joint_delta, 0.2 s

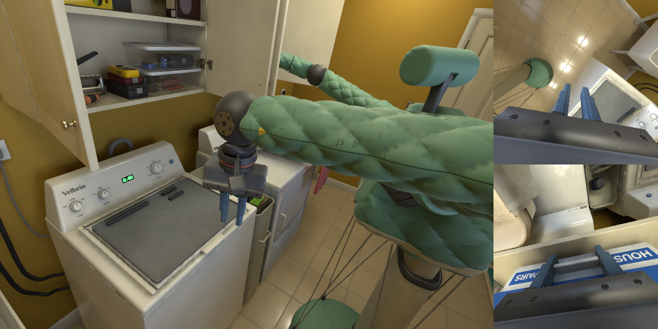R joints 107 30 -95 46 -86 92 -157, 1069 -374 502, 20 -2 -98, 11 99 0, 70. L joints 41 125 -37 123 116 -84 -64, 416 657 448, 0 0 -100, 96 28 0, 20. Torso joints 842. Base. Camera 236 1005 785, 37 -80 -48, -88 -47 10

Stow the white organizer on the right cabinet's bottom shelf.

R502506494515498477507490 L500502503500503498499500 T496 B500500500
